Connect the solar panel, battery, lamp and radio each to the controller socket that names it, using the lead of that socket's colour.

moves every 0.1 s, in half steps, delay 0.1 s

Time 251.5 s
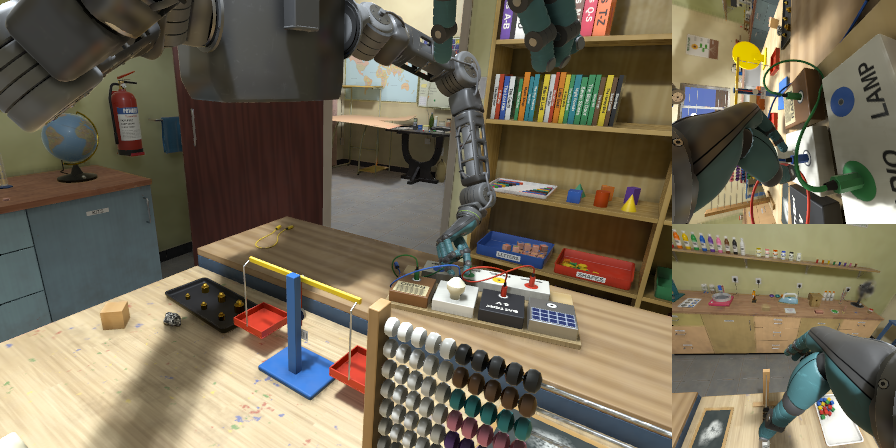C519 R531493343539589522553498415096t515488623i521606624m504606625r487607622e422499364 L578613492515573433597501524013t515473625i515434625m506457574r490460566e584496565

L496462524503500501500
L491456531510500502500
L483454538520504504500
L472454543531506504500
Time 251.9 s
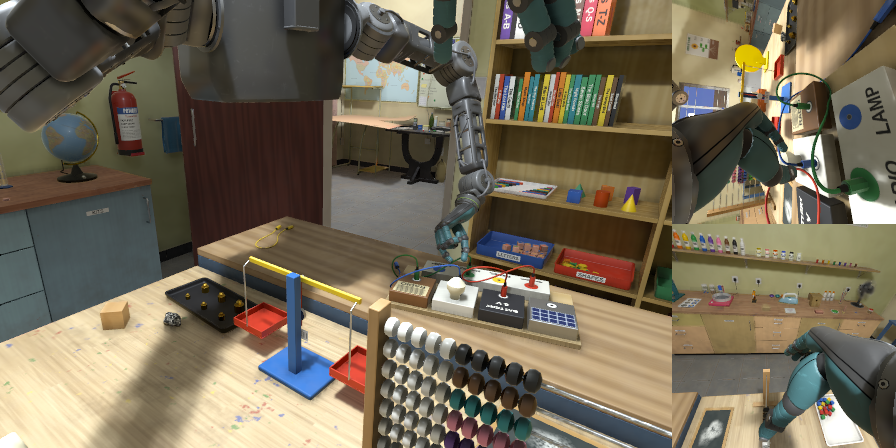C519 R531493343539589522553498415096t515488623i521606624m504606625r487607622e422499364 L577605497515576437597501524013t515473625i515434625m506457574r490460566e582490571

L462460546541508506500
L458470546548506507500
L458484546553508507500
L459498543555508508500
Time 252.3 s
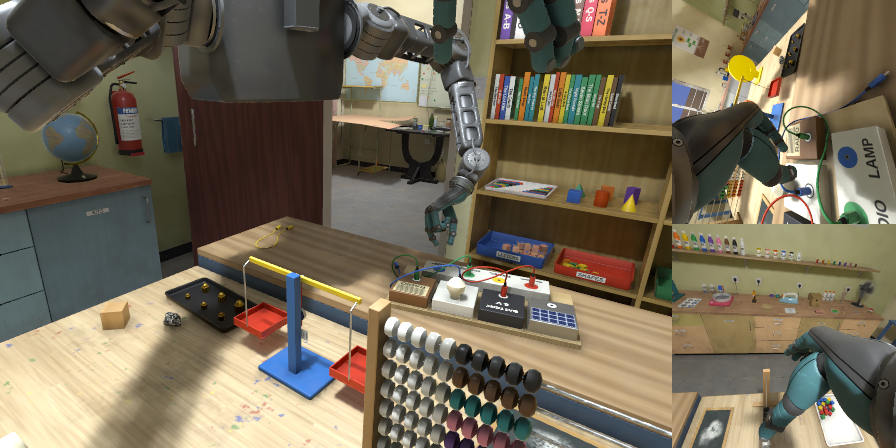C519 R531493343539589522553498415096t515488623i521606624m504606625r487607622e422499364 L569598507509591461598499519013t515473625i515434625m506457574r490460566e579480578

L460510540557508507500
L462518539557508507500
L463524538556508505500
L463526538556508505500
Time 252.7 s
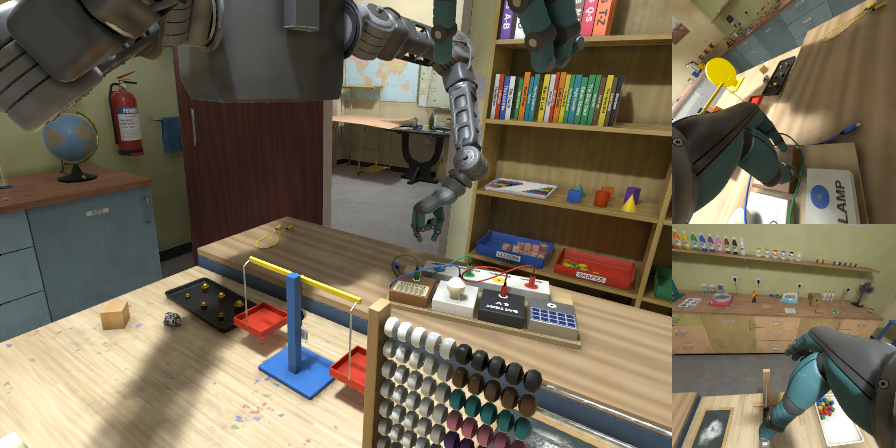C519 R531493343539589522553498415096t515488623i521606624m504606625r487607622e422499364 L561601517503600497599497512013t515473625i515434625m506457574r490460566e581482575

L463534538557508507500e530548440
L464546536555508508500
L469562531553508507500
L471572526550506506500
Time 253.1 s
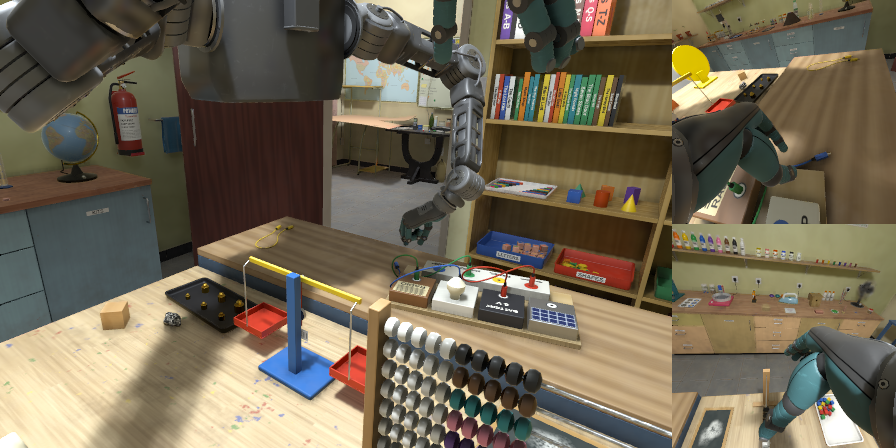C519 R531493343539589522553498415096t515488623i521606624m504606625r487607622e422499364 L554608526500594535600498505013t515473625i515434625m506457574r490460566e586492564

L475568521540506504500
L485550514528504502500
L492530511516502501500
L497514504507500501500
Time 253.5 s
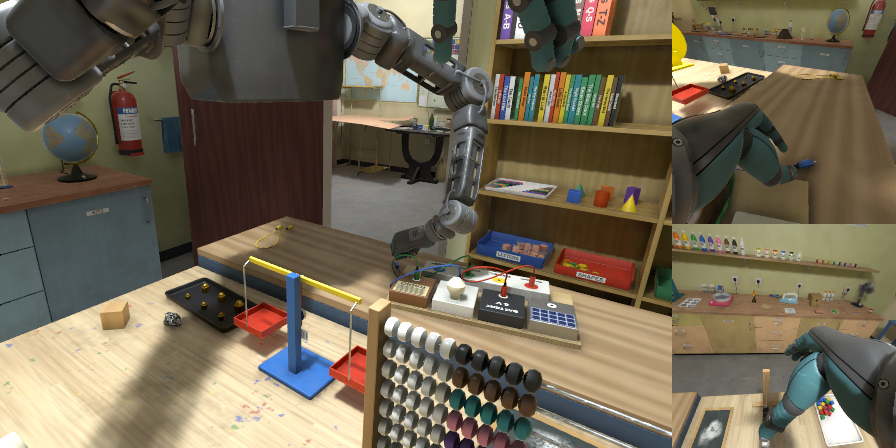C519 R531493343539589522553498415096t515488623i521606624m504606625r487607622e422499364 L550620531499582557600500502013t515473625i515434625m506457574r490460566e587507548

hold
hold
hold
L498508514
L494520528500502500500
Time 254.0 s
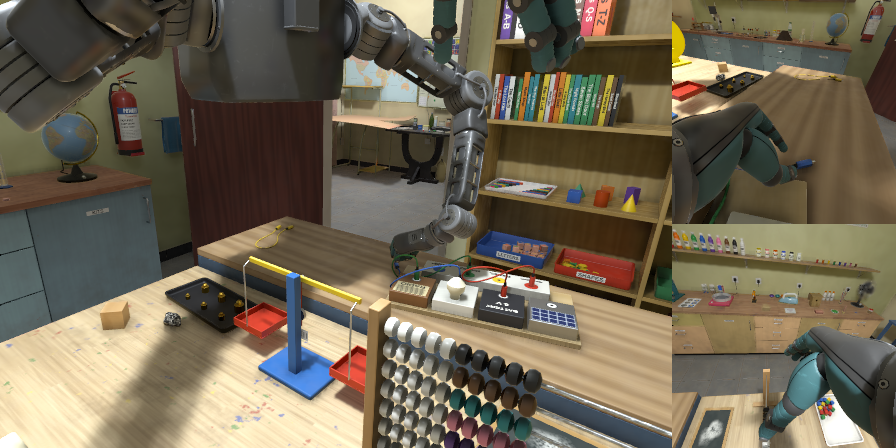C519 R531493343539589522553498415096t515488623i521606624m504606625r487607622e422499364 L550621531499581559600500502013t515473625i515434625m506457574r490460566e587509546

L488532544
L487538545499502498500
L490538534
L495534516
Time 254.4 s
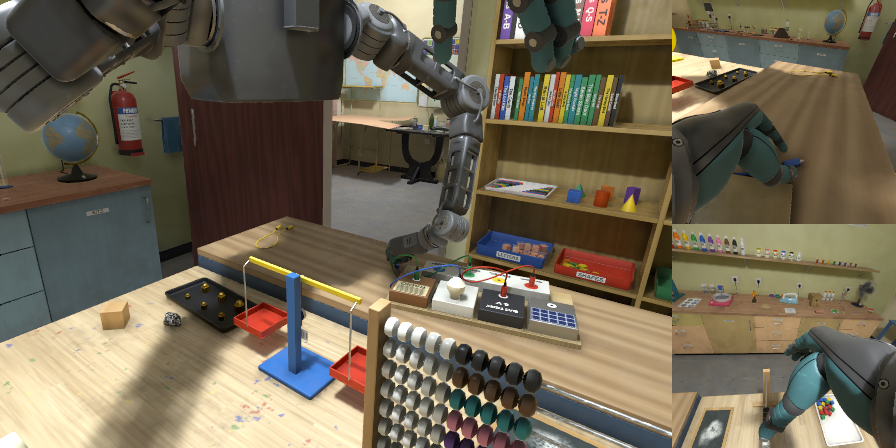C519 R531493343539589522553498415096t515488623i521606624m504606625r487607622e422499364 L548627539500581559600500501013t515473625i515434625m506457574r490460566e586512547

L499526503
L500518500
L500510500
hold
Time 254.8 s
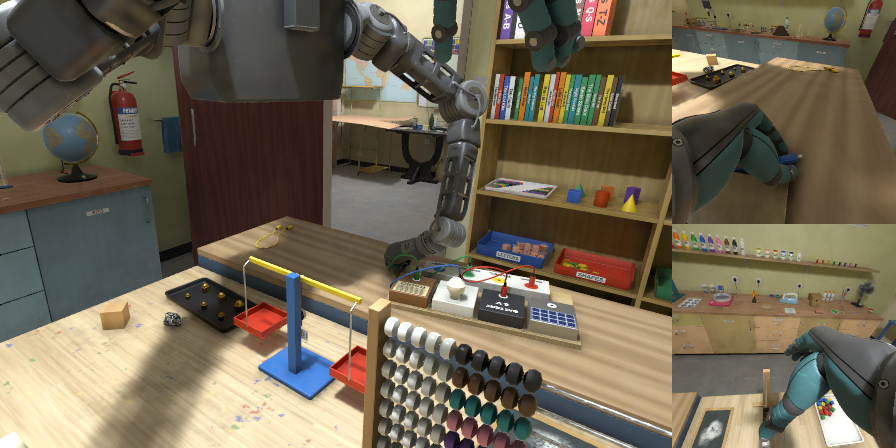C519 R531493343539589522553498415096t515488623i521606624m504606625r487607622e422499364 L547631540500581559600500501012t517473624i516434625m506457574r490460566e584515546

Lt498500500
L501508502t497500500i499500500
hold
Lt498495500i500504500
L503506501
Lt498495500
Lt498494500i500506500
Lt498494500i500507500
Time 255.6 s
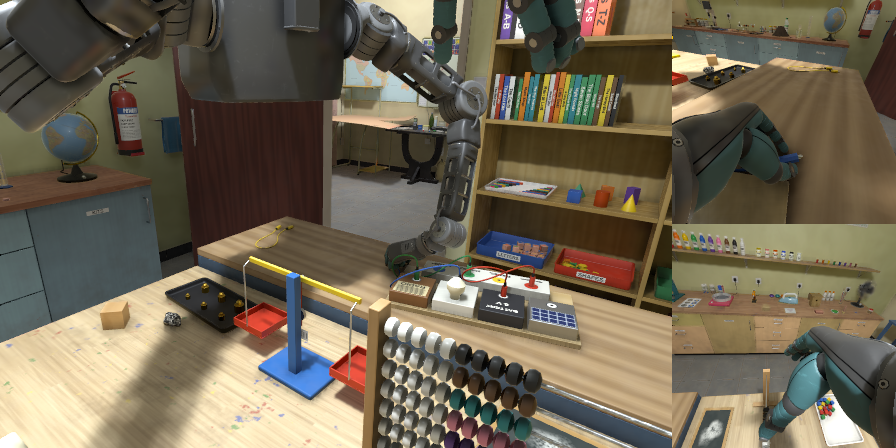C519 R531493343539589522553498415096t515488623i521606624m504606625r487607622e422499364 L547631540500581559600500501009t517470625i516434626m506457574r490460566e584515546

Lt498494499i500508499
Lt498493499i500510499
Lt498494499i500509499
Lt499499499i500505498
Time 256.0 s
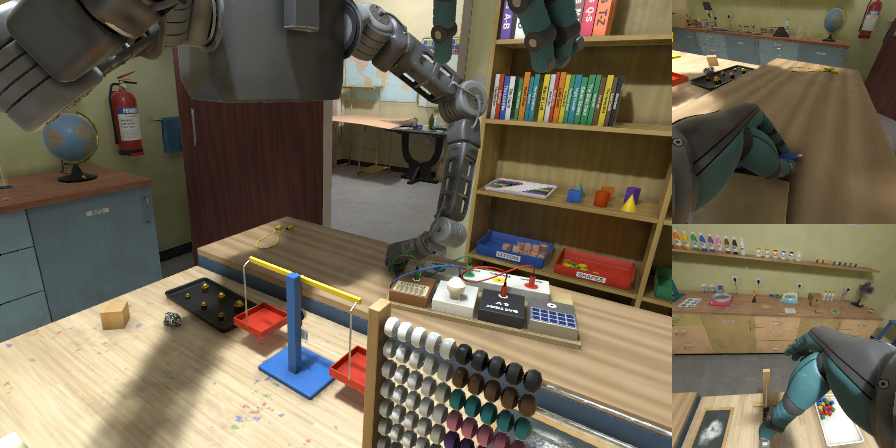C519 R531493343539589522553498415096t515488623i521606624m504606625r487607622e422499364 L547631540499581559600500501002t517465625i516438627m506457574r490460566e584515546

Lt499492497i501510496m500500499r500500499
Lt500486495i502516494m500500497r500500497
Lt501482494i503519493
Lm500500497r500500497
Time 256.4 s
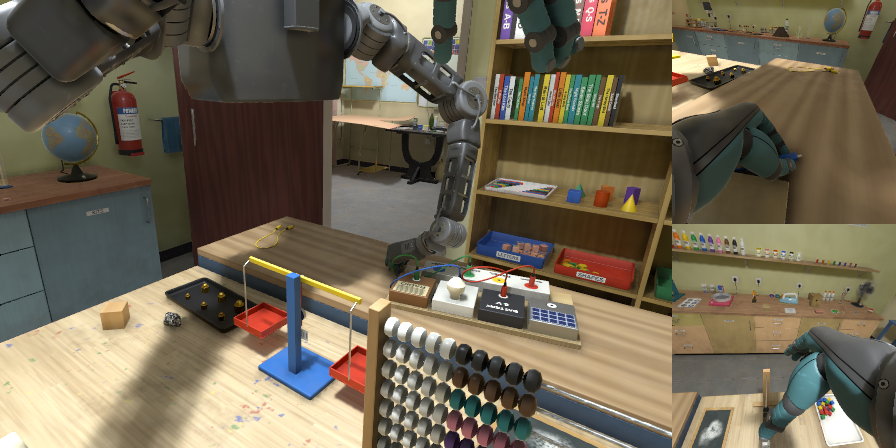C519 R531493343539589522553498415096t515488623i521606624m504606625r487607622e422499364 L547631540499581559600500501000t516464624i516440626m506456573r490460565e584515546

L503504501m500500497r500500497
L503498501m500500497
L503488501m500500497r500500497
L504466498496500500500
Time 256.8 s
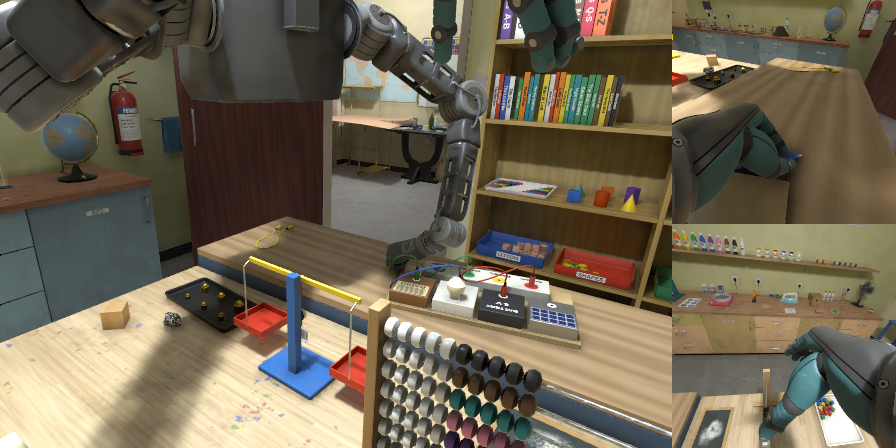C519 R531493343539589522553498415096t515488623i521606624m504606625r487607622e422499364 L547631540500581559600500501000t516463624i516441626m507456569r490460561e584515546

L505446497487500500500t500488496i502513496m500500497r500499497
L510430497476500501500t500493497i501509497m500500497r500499497
L512424496467500501500m500500497
L517430494455500500500m500499498r500499499
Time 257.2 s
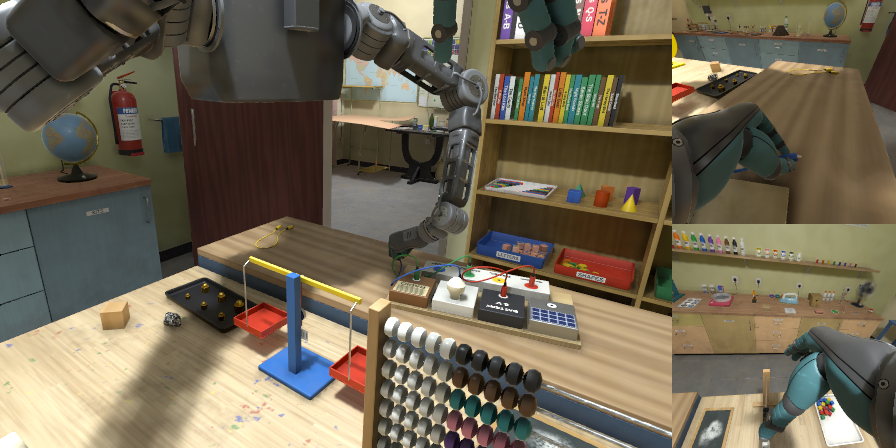C519 R531493343539589522553498415096t515488623i521606624m504606625r487607622e422499364 L549622539500586552600500501000t516463624i516441626m507456566r490459558e586506554

L519444493448500499500t501489497i502510497m500499498r500498499
L520456495445498501500t501490497i502509497
L521464492443498502500t500491498i501508498
L522468491442500500500t501491497i501509497
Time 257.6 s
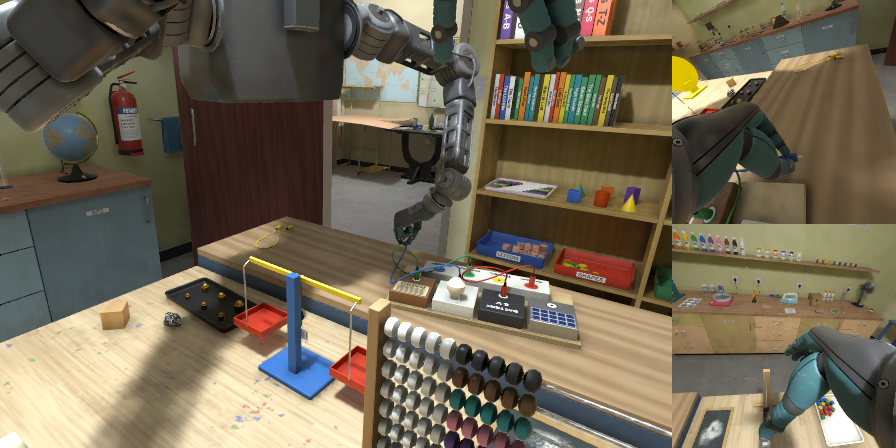C519 R531493343539589523553498415096t515488623i521606624m504606625r487607622e422499364 L552611537500598520600500501001t516464624i516441626m507455563r490457556e583489571

L522474491439500499500i501508497
L524482486439500499500
L529492481442500500500i501509497
L530502476442500500500t501492498
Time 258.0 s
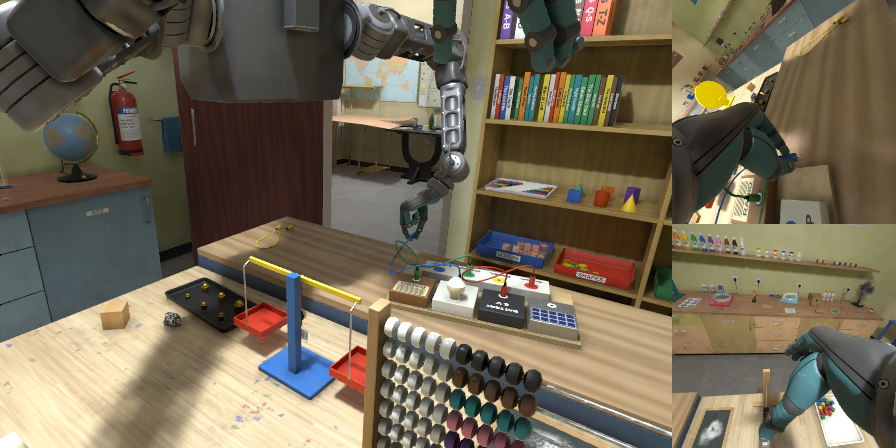C519 R531493343539589523553498415096t515488623i521606624m504606625r487607622e422499364 L556605533500598480600501501001t516464624i516441626m507455563r490457556e577478580

L532508475439500499500
L531512473439502499500
L534514470441502498500
L537522466444500499500t502490497i502510497
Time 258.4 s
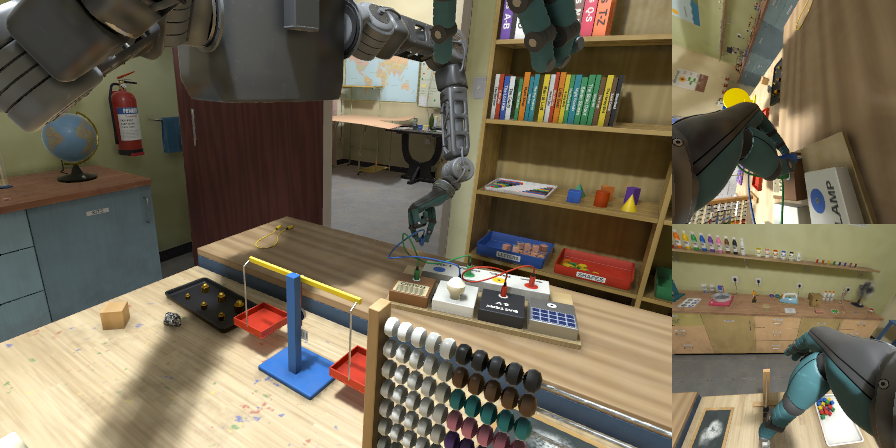C519 R531493343539589522553498415096t515488623i521606624m504606625r487607622e422499364 L562606527499582443600501500001t516464624i516441626m507455563r490457556e577480579

L539532467450500498500t502488496i502512496
L536538469461500497500t502486495i502514495e522570446
L530538471474500497500t502485495i502515495
L520528481486498498500t502484494i503517494
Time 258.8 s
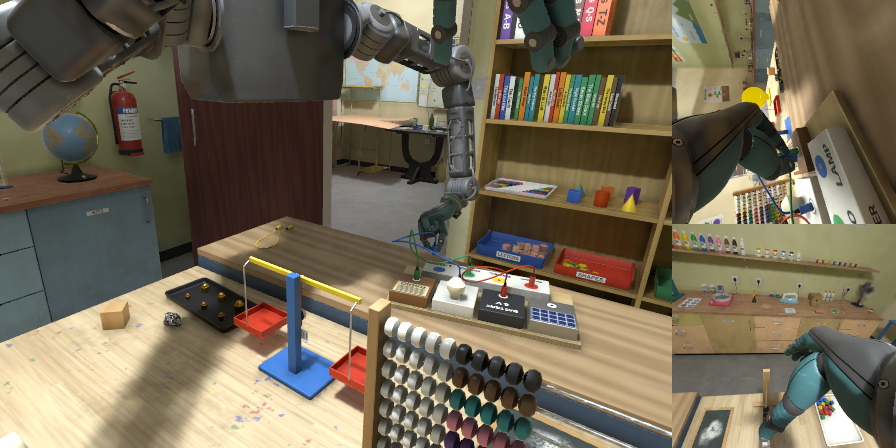C519 R531493343539589522553498415096t515488623i521606624m504606625r487607622e422499364 L570610520499558419600501500000t516463624i516441626m507455563r490457556e582493571

L509518491t502483494
L502508499t501488496i502512496
L502504499t501492498i501508498
hold
